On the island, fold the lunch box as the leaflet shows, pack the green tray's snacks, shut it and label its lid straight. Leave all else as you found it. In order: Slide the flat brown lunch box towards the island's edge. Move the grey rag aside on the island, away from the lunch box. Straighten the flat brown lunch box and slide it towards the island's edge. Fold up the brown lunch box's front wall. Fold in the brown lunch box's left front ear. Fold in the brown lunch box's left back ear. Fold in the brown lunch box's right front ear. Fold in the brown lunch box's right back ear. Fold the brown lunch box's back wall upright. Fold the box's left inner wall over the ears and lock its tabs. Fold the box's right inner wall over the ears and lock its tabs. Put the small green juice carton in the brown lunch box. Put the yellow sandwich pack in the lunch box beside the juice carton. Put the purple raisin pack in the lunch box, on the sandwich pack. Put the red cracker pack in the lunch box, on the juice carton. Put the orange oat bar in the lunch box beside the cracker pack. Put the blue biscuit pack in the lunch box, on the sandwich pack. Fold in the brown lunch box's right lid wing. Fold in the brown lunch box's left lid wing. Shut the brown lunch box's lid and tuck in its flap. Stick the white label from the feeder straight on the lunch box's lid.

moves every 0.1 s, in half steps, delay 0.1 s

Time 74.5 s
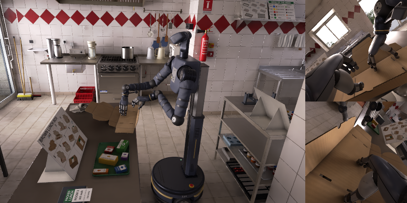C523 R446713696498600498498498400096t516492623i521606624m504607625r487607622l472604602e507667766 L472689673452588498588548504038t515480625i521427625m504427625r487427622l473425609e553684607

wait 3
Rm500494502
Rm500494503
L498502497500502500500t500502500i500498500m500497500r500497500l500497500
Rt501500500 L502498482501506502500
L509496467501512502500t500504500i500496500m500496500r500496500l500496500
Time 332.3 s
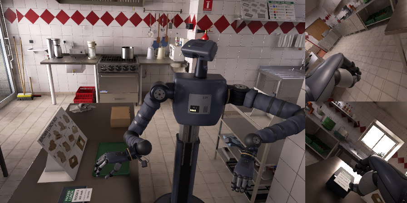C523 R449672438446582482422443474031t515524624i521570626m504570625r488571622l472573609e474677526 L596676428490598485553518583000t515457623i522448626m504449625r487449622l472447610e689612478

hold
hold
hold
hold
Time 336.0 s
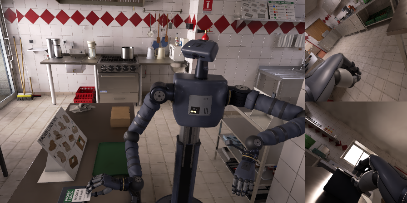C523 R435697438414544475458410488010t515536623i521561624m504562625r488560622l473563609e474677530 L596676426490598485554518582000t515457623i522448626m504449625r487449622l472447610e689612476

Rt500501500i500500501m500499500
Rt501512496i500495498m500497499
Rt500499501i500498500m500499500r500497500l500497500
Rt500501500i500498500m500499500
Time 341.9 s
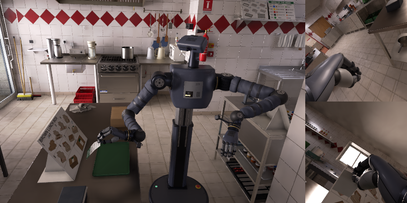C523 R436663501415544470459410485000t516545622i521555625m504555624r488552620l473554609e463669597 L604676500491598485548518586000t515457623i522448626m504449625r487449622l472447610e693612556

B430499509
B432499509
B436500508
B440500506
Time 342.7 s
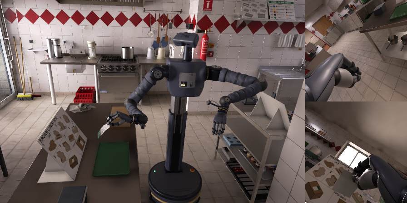C523 R439663546417544466459410484000t516545622i521555625m504555624r488552620l473554609e462669643 L606676553492598484544518588000t515457623i522448626m504449625r487449622l472447610e693612613

B472500504
B480500503
B488500502
B496500499
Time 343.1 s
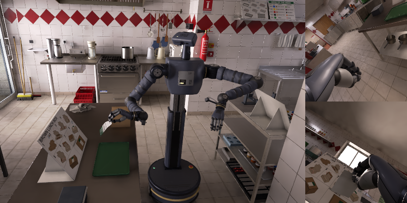C523 R439663554417544465460410483000t516545622i521555625m504555625r488552620l473554609e461669651 L607676563492598484543518588000t515457623i522448626m504449625r487449622l472447610e693612623

B500500495
B501500488
B500500481
B500500474
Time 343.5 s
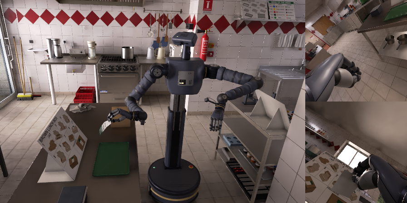C523 R436663557416544468459410484000t516545622i521555625m504555625r488552620l473554609e460669654 L603676561491598485546518587000t515457623i522448626m504449625r487449622l472447610e691612620

R496498505 L497498502 B500500467
B500500461
B500500455
R500502500 B500500449
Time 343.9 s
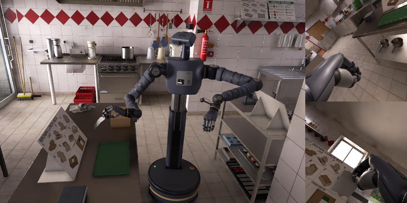C523 R422663573413544477458410489000t516545622i521554625m504555625r488552620l473554609e458669667 L589676558490598485555518581000t515457623i522448626m504449625r487449622l472447610e683612606

B500500443
B500500439
Rt503517493 B500500434
R498500501 L498500501 B500500430
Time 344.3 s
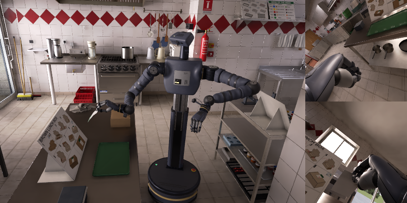C523 R405663602410544493456410497000t516545622i521554625m504555625r488552620l473554609e457669687 L567676556487598488569518570000t515457623i522448626m504449625r487449622l472447610e668612586

B500500426
B500500423
B500500420
B500500418
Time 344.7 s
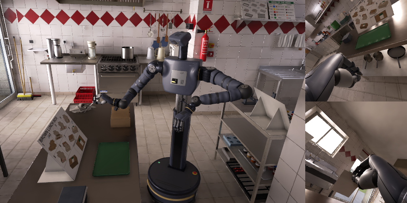C523 R391663641411544514457410507000t516545622i521555625m504555625r488552620l473554609e461669712 L538676559485598491583518552000t515457623i522448626m504449625r487449622l472447610e643612565

R501498502 B500500416
B500500415
B500500414
B500500414
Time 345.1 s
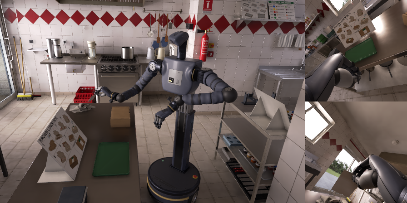C523 R387663686418544536460410518000t516545622i521555625m504555625r488552620l473554609e472669738 L508676570483598495594518529000t515457623i522448626m504449625r487449622l472447610e612612550

B500500415
B500500417
B500500419
B500500421
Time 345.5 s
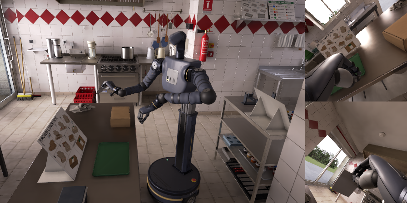C523 R392663725428544553465410526000t516545622i521555625m504555625r488552620l473554609e485669754 L485676586482598499598518508000t515457623i522448626m504449625r487449622l472447610e586612543

B500500424
B500500428
B500500432
B500500437
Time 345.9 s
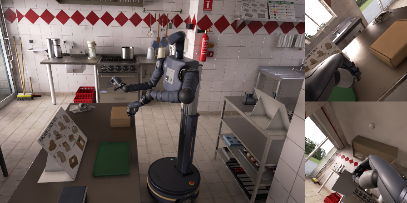C523 R409663767443544569472410534000t516545622i521555625m504555625r488552620l473554609e508669774 L464676609483598503597518484000t515457623i522448626m504449625r487449622l472447610e547612543

B500500442
R499500498 B500500447
B500500452
B500500459
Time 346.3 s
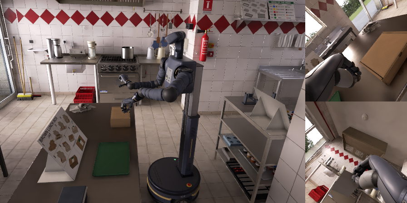C523 R423663789454544577477410538000t516545622i521555625m504555625r488552620l473554609e521669781 L455676625483598506594518470000t515457623i522448626m504449625r487449622l472447610e530612547

B500500466
R500500497 L500500497 B500500472
B500500479
B500500486
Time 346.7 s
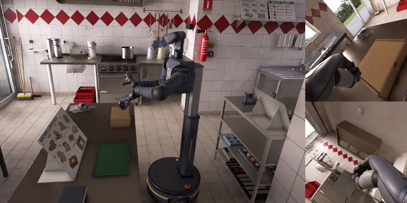C523 R435663803462544581482410540000t516545622i521555625m504555625r488552620l473554609e533669785 L450676637484598507590518460000t515457623i522448626m504449625r487449622l472447610e514612552

R499498498 L500500497 B500500493
hold
hold
R501500492500498500500
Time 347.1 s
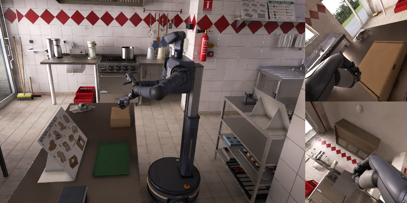C523 R436663805463544582482410540000t516545622i521555625m504555625r488552620l473554609e534669786 L449676638484598508589518459000t515457623i522448626m504449625r487449622l472447610e512612553

R505500458501488502500 L494500502
R510500420503478505500 L487500502
R512498402505472507500e519508492 L482500503
R512498399505472507500e516506491 L482498503
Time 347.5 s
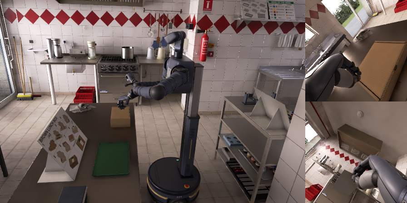C523 R438663790451541577479409536000t516545622i521555625m504555625r488552620l473554609e537671784 L447676638484598508589518459000t515457623i522448626m504449625r487449622l472447610e511612554

R510500400503472505500e512508489 L485498503500498500500
R510502400502472506500e510510486 L485500503
R510502400502470506500t502516492i499484492m500493496e507512485 L483500504
R510500400503470505500e506512484 L483500504
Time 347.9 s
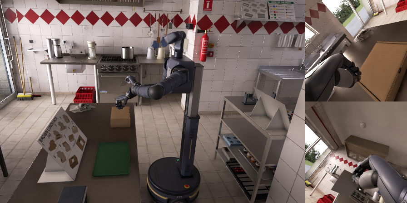C523 R440663768434537565477407529000t516545622i522555625m504556625r488552620l473554609e540673781 L443676639484598507590517460000t515457623i522448626m504449625r487449622l472447610e509612555

R510502400503472505500e503512483 L483500504
R510502403503472505500i496486493 L482500503
R509502401502470506500 L484500501
R509502401502470506500 L485500503500498500500
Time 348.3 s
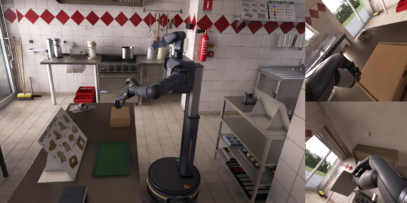C523 R441663746421533551475406522000t516545622i520554624m503555625r488552620l473554609e540676777 L440676639484598507590517460000t515457623i522448626m504449625r487449622l472447610e506612557

R509500401503472505500i500484493 L483498504
R509502401505472507500e488510479 L485500503
R509502401503470508500e485508481 L484500501
R508504404503470508500i496486493e485510479 L482500503
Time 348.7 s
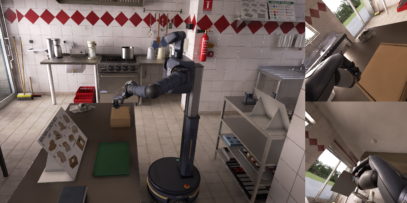C523 R443663724410528534475404514000t517544622i524553624m504555624r488552620l473554609e538679771 L436676640484598507590517461000t515457623i522448626m504449625r487449622l472447610e504612559

R508506404505472507500e483512475 L483500504
R509508401505472507500 L485500503
R507510402503470505500 L485500503500498500500
R507514402502470503500t503516493i500484492 L484498501
